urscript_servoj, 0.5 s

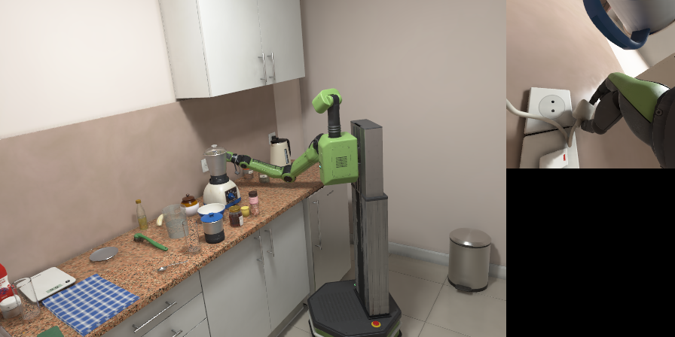R joints 36 34 76 -2 -33, 730 -473 1133, 74 -67 5, 53 63 57, 23, tips 14 19 124, 16 67 125, 6 46 63, -10 43 56. Torso joints 647. Base. Camera 487 1852 1703, 0 -96 -29, -99 4 -11
servoj([0.6358, 0.5955, 1.3296, -0.0414, -0.5751])
rq_move(195)
set_thumb([0.014, 0.019, 0.124])
set_index([0.016, 0.067, 0.125])
set_middle([0.006, 0.046, 0.063])
set_ring([-0.010, 0.043, 0.056])
set_torso([0.647])
set_base([0.000, 0.000, 0.0000])

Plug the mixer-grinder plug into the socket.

servoj([0.6429, 0.5857, 1.2934, -0.0098, -0.5865])
rq_move(234)
set_thumb([0.014, 0.053, 0.113])
set_index([0.021, 0.036, 0.111])
set_base([0.000, 0.000, -0.0001])
